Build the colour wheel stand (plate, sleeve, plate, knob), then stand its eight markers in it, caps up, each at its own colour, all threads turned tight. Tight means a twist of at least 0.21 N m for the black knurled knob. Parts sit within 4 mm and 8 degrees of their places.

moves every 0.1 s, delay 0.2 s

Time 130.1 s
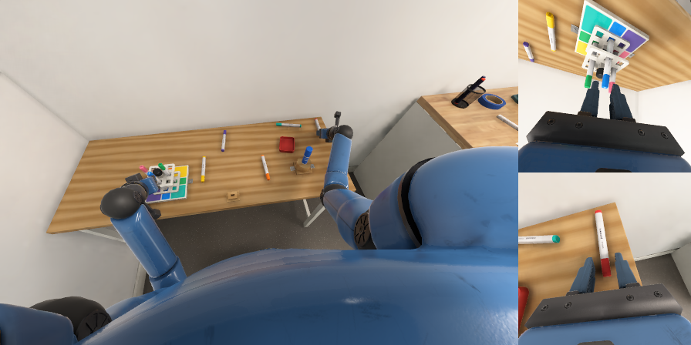C559 R589682425495571571600500507038e566638308 L400641326470571564410500457023e443654236

R500502500
hold
hold
R500499500500500500462
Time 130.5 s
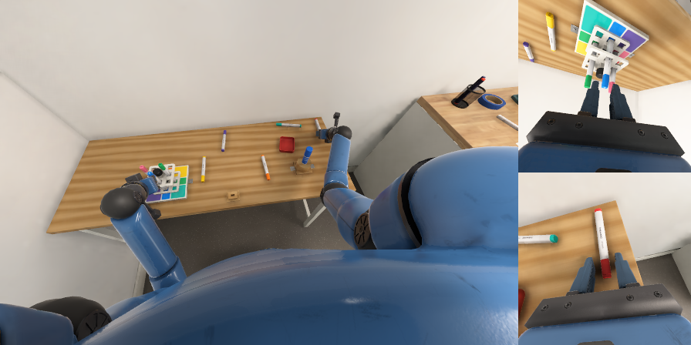C559 R589683426495571571600500507038e566638309 L400641327470571564410500457023e443654236

hold
hold
hold
hold
hold
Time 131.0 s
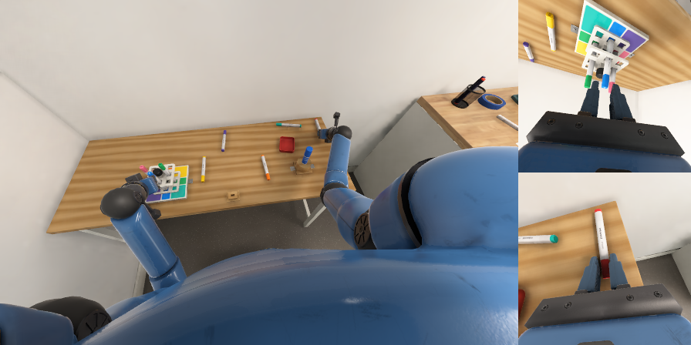C559 R589683426495571571600500507015e566638309 L400642327470571564410500457023e443654236

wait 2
R497493499
R492486497
R479481493500498499500
R465478489500495497500
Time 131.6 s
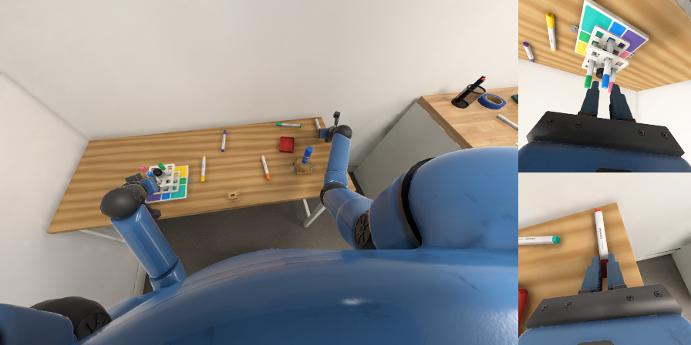C559 R587680425495571571600500507015e565639308 L399641326470571564410500457023e443654236

R454479485500490494500
R448480483501485492500
R445481482502480489500
R444481482503475486500
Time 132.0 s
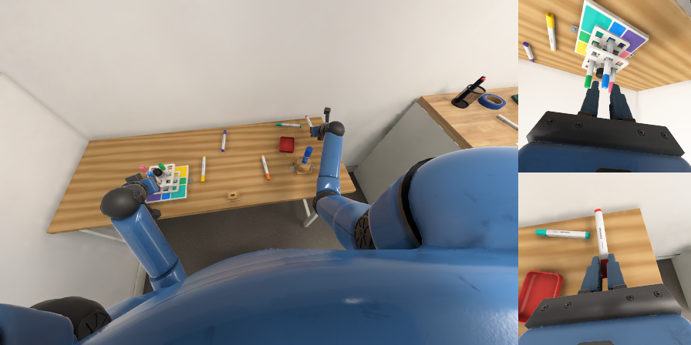C559 R568671419491571570597492521015e558644301 L400642327470571564410500457023e443654236

R445482483504470484500
R446484483505466482500
R448485483506465482500
R449485484507465482500
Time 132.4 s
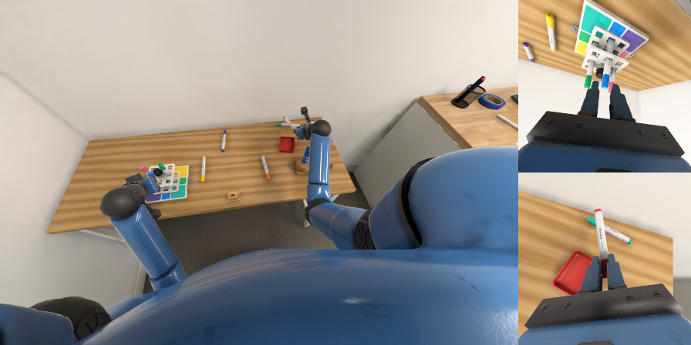C559 R544663411478571567574467558015e551647296 L400642327470571564410500457023e443654236

R449486484508465482500
R449486483509465483500
R449486483511465484500
R449486483512465484500
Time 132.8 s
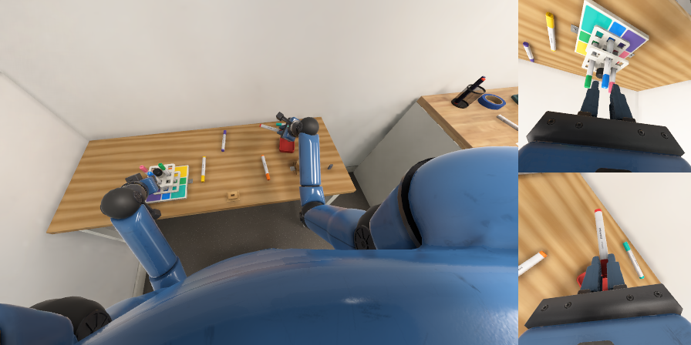C559 R521657404464571560523444580015e547647295 L400642327470571564410500457023e443654236

R450487483512465485500
R450486483513465486500
R450486483514465486500
R450487482514466487500
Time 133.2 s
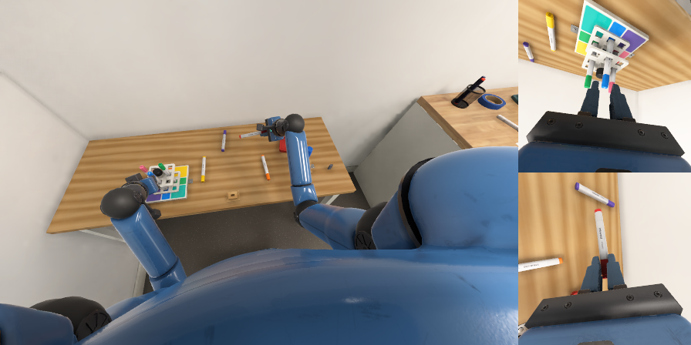C559 R501652397452571552474432568015e543646296 L400642327470571564410500457023e443654236

R450487482515466488500
R451488482516465489500
R451488482517465490500
R451488482517466491500
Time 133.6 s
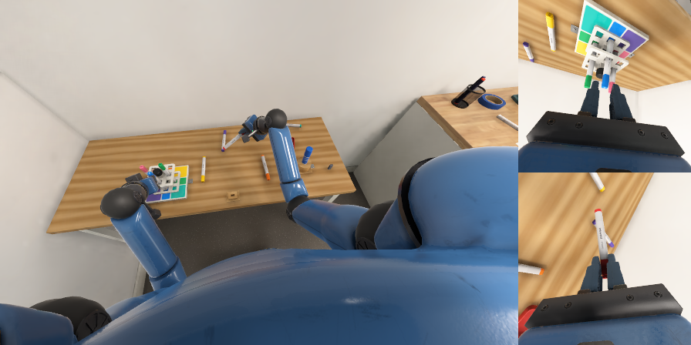C559 R476645388441571538430431519015e535643301 L400642327470571564410500457023e443654236

R451488482518466492500
R451488481518465493500
R451488481519466493500
R451488482519466495500
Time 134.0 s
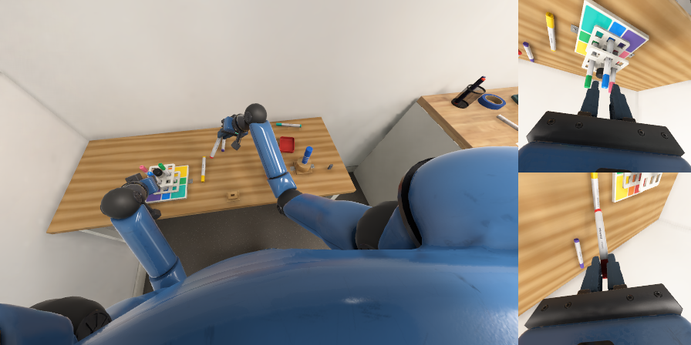C559 R454640380433571523427443462015e525638305 L400642326470571564410500457023e443654236

R451489482519466496500
R451490481519466497500
R449490480520466498500
R448490480519467499500
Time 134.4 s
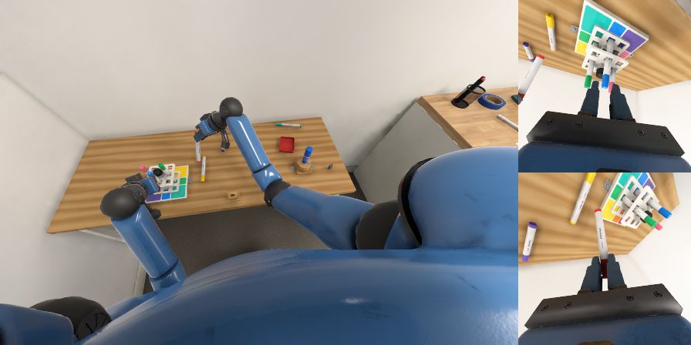C559 R431636372430571508457466417015e514631309 L400642326470571564410500457023e443654236

R446490480517471500500
R446491480514476501500
R446493481511481501500
R448495482508486501500
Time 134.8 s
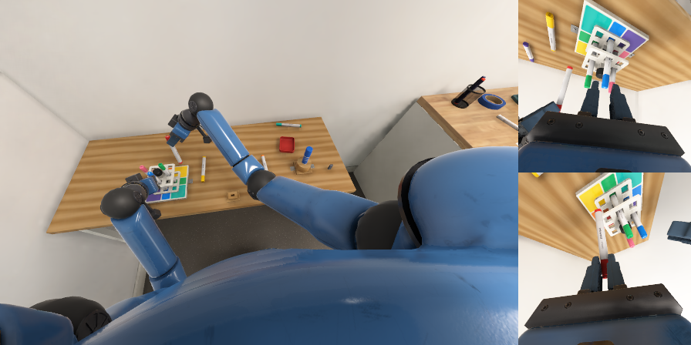C559 R407632363430571494499491400015e500619312 L400642326470571564410500457023e443654236

R455499485505492501500
R463502488503496501500
R475504492
R486505496
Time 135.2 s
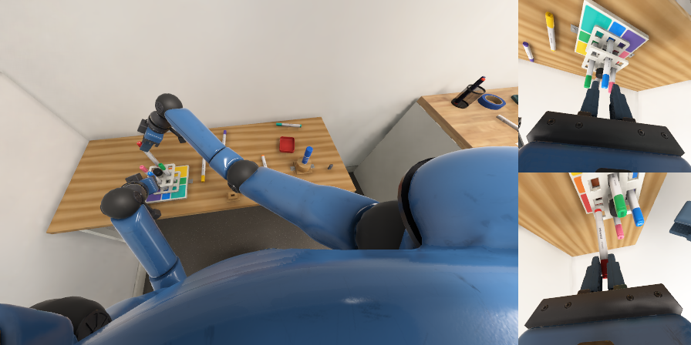C559 R389631356431571489514499401015e490609312 L400642327470571564410500457023e443654236

R494503499
hold
hold
hold
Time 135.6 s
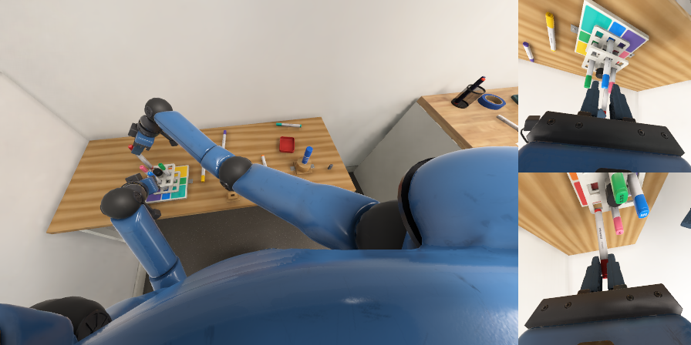C559 R382632354430571490515500401015e485603311 L400642326470571564410500457023e443654236

hold
R501500500
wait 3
R500504500
R500508500
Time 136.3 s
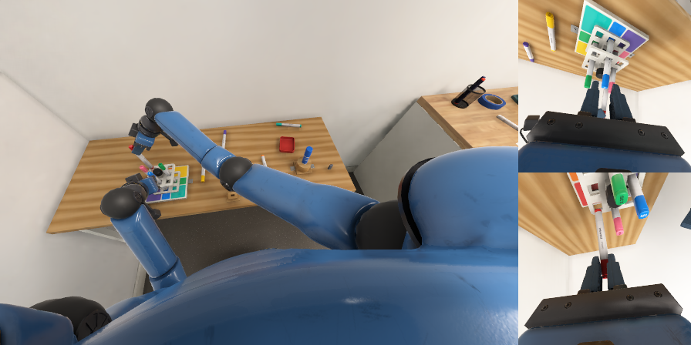C559 R383633354430571490514500401015e485604311 L400642326470571564410500457023e443654236

R500510499
R501511499
R501514500
R500517500
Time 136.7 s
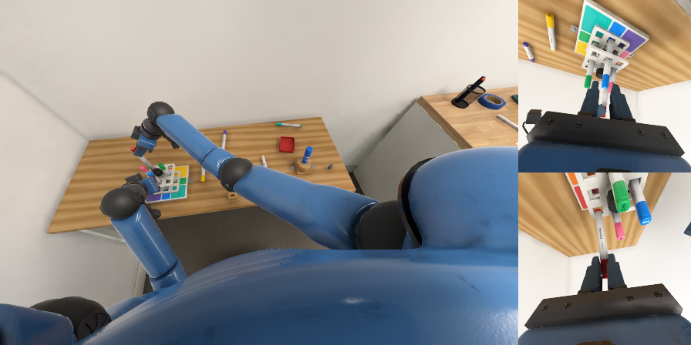C559 R383637354430571490514500401015e486605311 L400642326470571564410500457023e443654236

R500522500
R500524500
R500522500
R500518500
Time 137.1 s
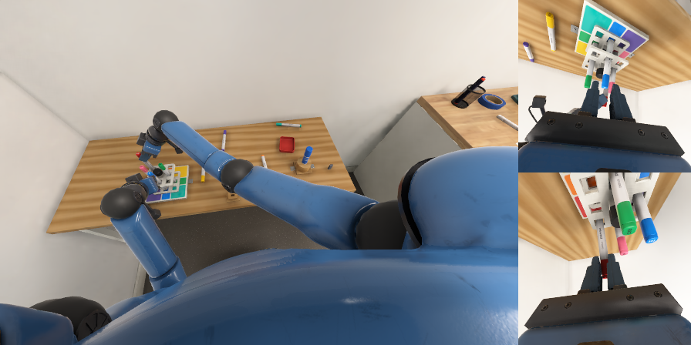C559 R383645354430571489514500401015e486605311 L400642327470571564410500457023e443654236

R500512500
R500507500
R501504500
R500502500
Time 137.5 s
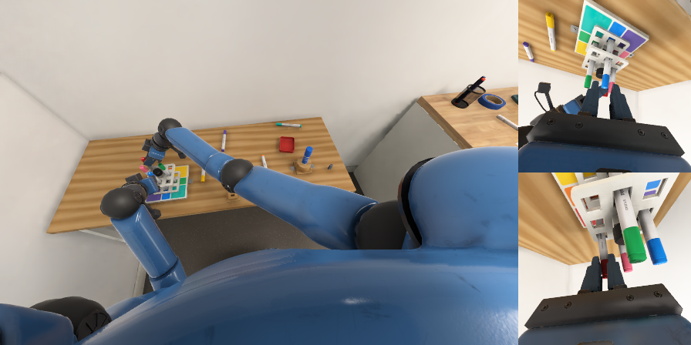C559 R383652354430571490514500401015e486605311 L400642326470571564410500457023e443654236

hold
hold
hold
R501499499500500500510
R501499499500500500508
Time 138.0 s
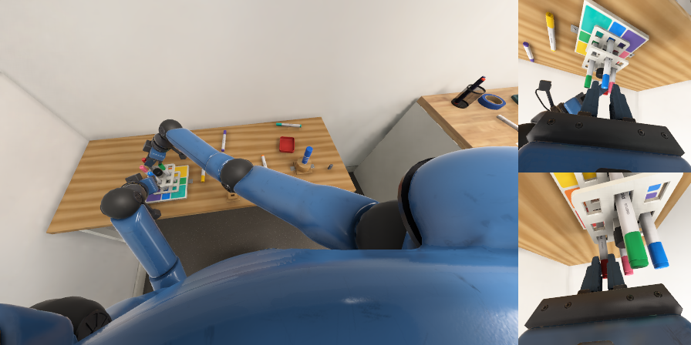C559 R383653354430571490514500401015e486605311 L400642327470571564410500457023e443654236

R500500500
hold
hold
hold
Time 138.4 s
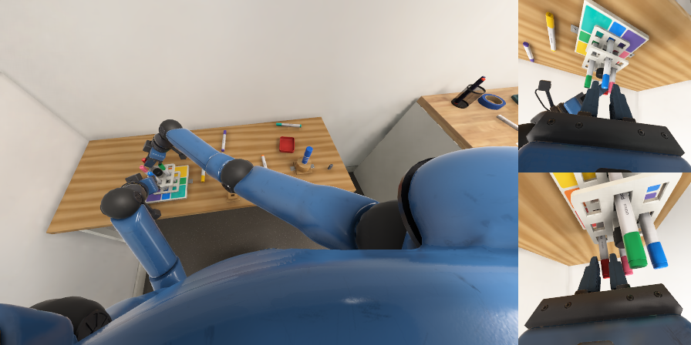C559 R383653354430571490514500401025e486605311 L400642327470571564410500457023e443654236

R502496500
R504490500
R509480501
R516469502
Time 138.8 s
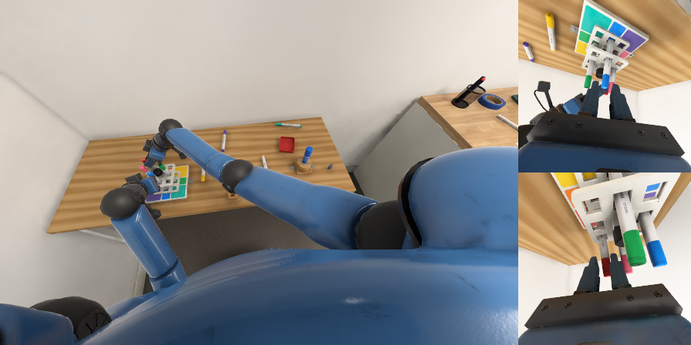C559 R384651354430571490514500401023e487607310 L400642326470571564410500457023e443654236

R528471502503499500515
R542487500507497500500
R552501498512495500500
R556508499520493500500
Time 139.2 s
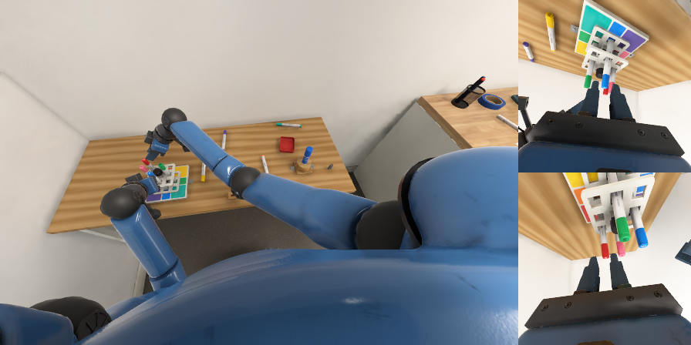C559 R396641355430571492516505401023e495618308 L400642327470571564410500457023e443654236

R556511500528490498500
R555513501533488495500
R555514500534487492500
R556515500534486489500
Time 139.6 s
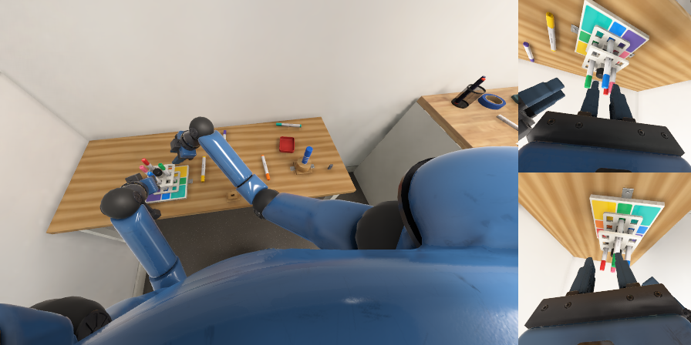C559 R420645355432573512530541414038e511637297 L399642326470571564410500457023e443654236

R556516501533486486500
R556517501531486482500
R557517501529486479500
R557517501527486477500
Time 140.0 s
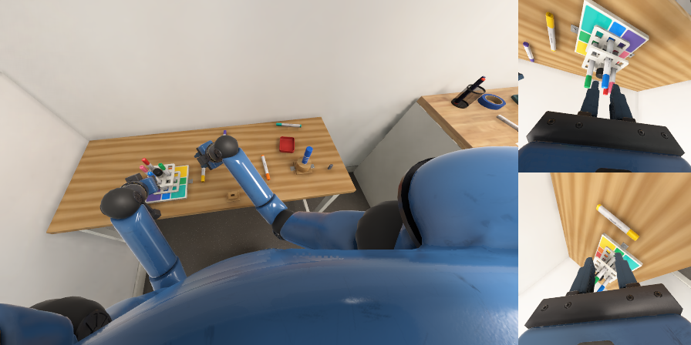C559 R445652355443574535556567451038e527648284 L400642327470571564410500457023e443654236

R558518500525485474500
R558518500522485471500
R558518500519485470500
R559519499516485469500
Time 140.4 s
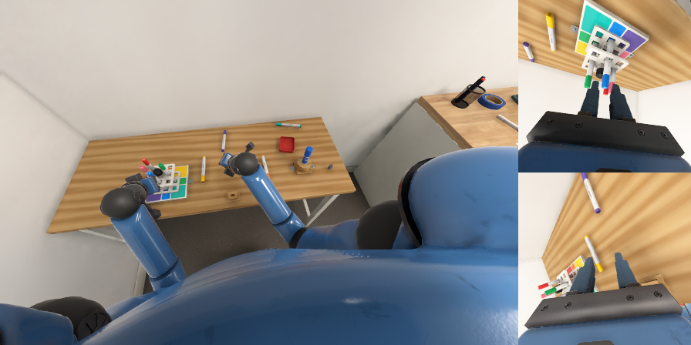C559 R471659355462576553586550490038e540653271 L400642327470571564410500457023e443654236

R558520499512487471500
R556520499508490476500
R550519499505493483500
R541517500502495490500
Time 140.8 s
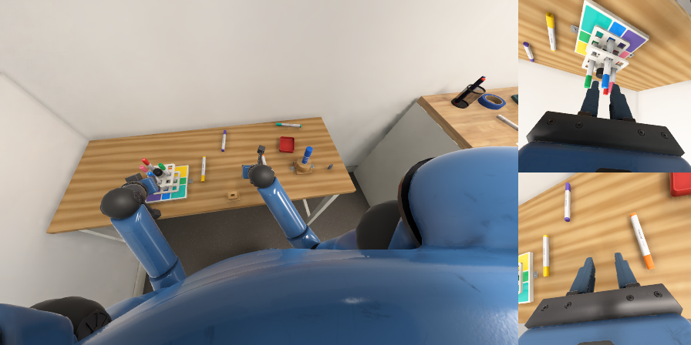C559 R493666355480576561598515513038e548654262 L400642327470571564410500457023e443654236

R530514501501498494500
R519510501 L500500500
R510507501
hold
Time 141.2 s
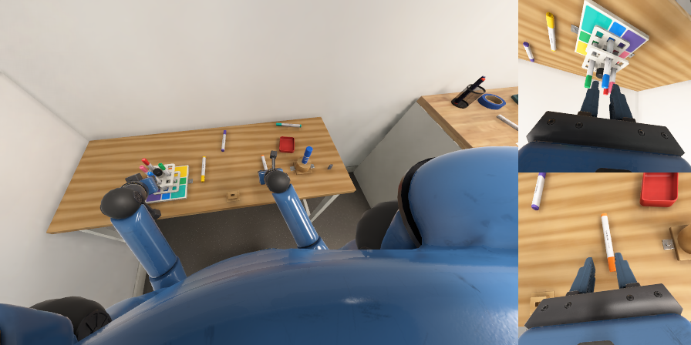C559 R510673355487577563598500520038e554653251 L400642327470571564410500457023e443654236

hold
hold
hold
R500507503
R500515505
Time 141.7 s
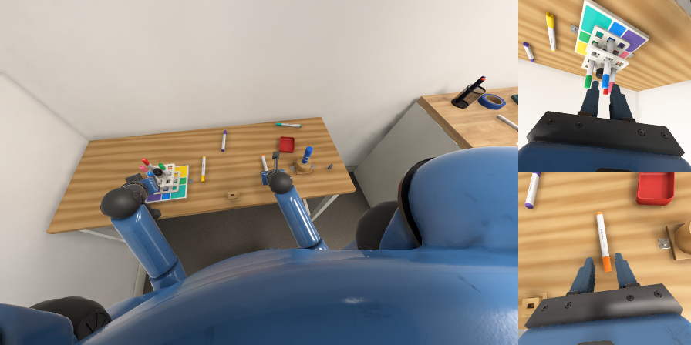C559 R511674355488577563598500519038e554653250 L400642327470571564410500457023e443654236

R499517506
R499516506
R500512504
R500507502
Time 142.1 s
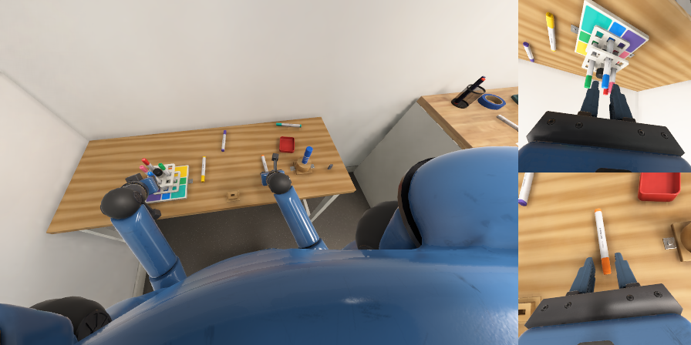C559 R511680357488577563598500519038e554653251 L400642326470571564410500457023e443654236

R500503501
hold
R500500500
R500500500500500500462
